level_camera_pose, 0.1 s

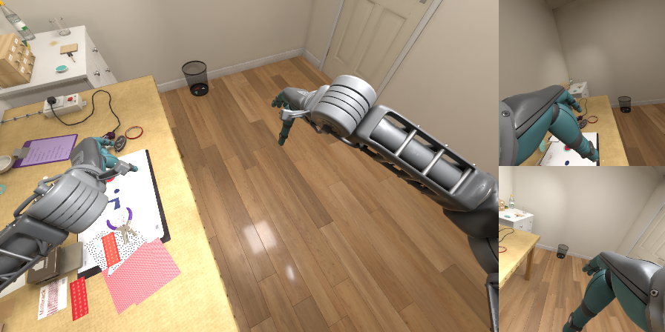R 79 379 383, -25 95 17, -6 -19 98, 96, tips 15 -12 123, 21 106 124, 4 106 125, -13 107 122. L -331 413 298, 5 84 55, 69 37 -63, 52, tips 15 0 126, 15 -90 127, 6 -43 73, -10 -41 65. Base. Camera 1493, 0 84 54, 100 0 0
R520595346475595517494481598096t500500500i500500500m500500500r500500500 L417603325505584555569537437052t500500500i500500500m500500500r500500500 B500500500

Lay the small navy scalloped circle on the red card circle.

L411607326497579561573543448045t500497500i500502499
